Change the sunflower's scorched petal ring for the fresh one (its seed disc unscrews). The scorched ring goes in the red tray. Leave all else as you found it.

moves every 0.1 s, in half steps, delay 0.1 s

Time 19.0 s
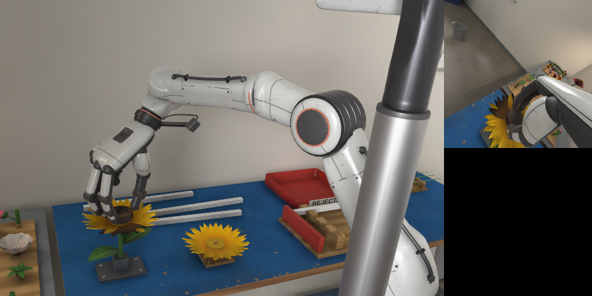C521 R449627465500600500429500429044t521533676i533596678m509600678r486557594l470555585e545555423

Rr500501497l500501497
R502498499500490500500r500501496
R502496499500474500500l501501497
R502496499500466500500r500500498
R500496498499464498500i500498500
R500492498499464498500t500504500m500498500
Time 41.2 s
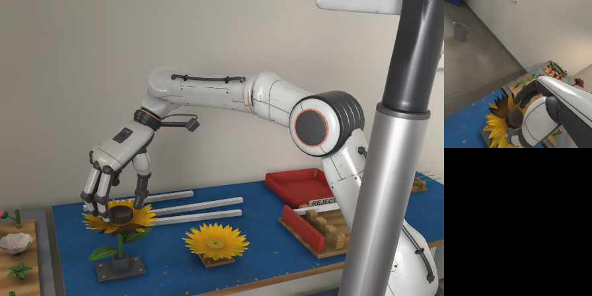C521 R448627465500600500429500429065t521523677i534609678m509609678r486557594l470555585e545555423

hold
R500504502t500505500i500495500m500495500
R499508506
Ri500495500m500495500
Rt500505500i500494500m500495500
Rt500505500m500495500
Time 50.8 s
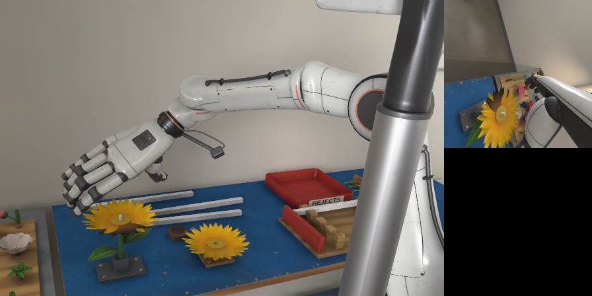C521 R447622466464588532436501423136t521448650i530683649m506684650r482683645l457676621e564542406

R504524499t500505503i500494506m500495505r500496505l501497504
R504530499t500506504i500495505m500495505r500495505l501498503
R504532499t500505505i500496505m500495505r500495505l501496504
R504530499t500504506i500495505m500495505r500495505l502495505
R504526501t500503506i500495505m500495505r500495505
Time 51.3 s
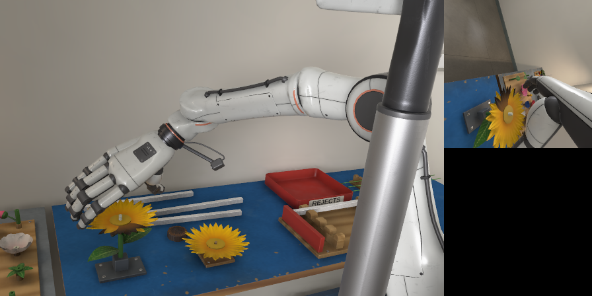C521 R448630466464588532436501423136t521457657i529674659m506675659r483675654l459669628e563543407

R502520500t500505505i500494505m500495505r500495505l501498503
R502516499i500494505m500495505r500494505l501497503
R502508499i500494505m500494505r500494505l500496504
R502504499t500502501i500494504m500494504r500494504l500494506
Rt500502501i500494504m500494504r500495504l500494505
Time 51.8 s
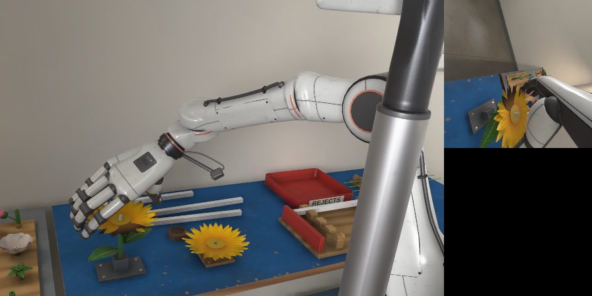C521 R448634466464588532436501424136t521462663i529665666m506667667r483667662l460663634e562543408

Rt500502501i501499501m500495504r500495504l500494505
Rt500503501m500495504r500495504l500495504
Rt500504502m500495504r500494504l500495504
Rt500505503i500499500m500498501r500494504l500495504
Rt500505503m500499499r500494503l500495503
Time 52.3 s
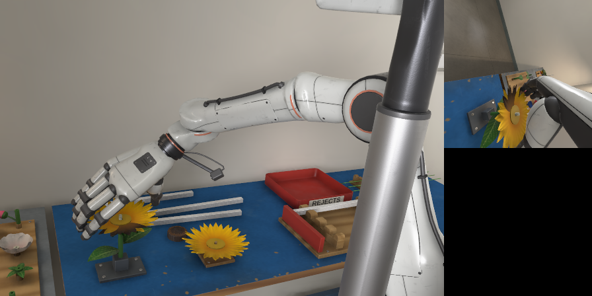C521 R448634466464588531436501423136t521468666i530665667m506661672r483658668l460654641e562543408

R502498500t500505503m500500499r499494503l500492505
Rt500505503r499495503
Rt500501501i500498501r500503499l500501499
Rt500503501i500496502m500497501r500505497l500507495
Rt500507502i500494503m500496501
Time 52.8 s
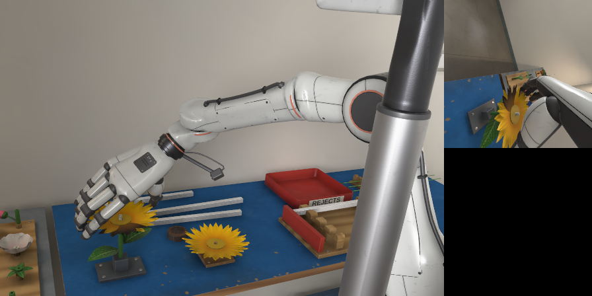C521 R448634466464588532436501423136t521472668i530665667m506662671r482656670l460650644e562543408

Rt500509503i499493503
Rt500508502m500496501
R502494499t500508503i499492504m500494502r500498501l500499501
R502486499
R502480500
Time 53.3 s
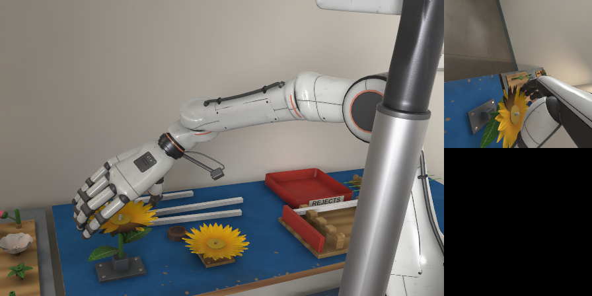C521 R448633466464588532436501423136t522473669i530664668m505661671r482656669l460653642e562543408

R502478500
R502476500
R502472500
R502472499t499510503i500493502m501496501
R502476499
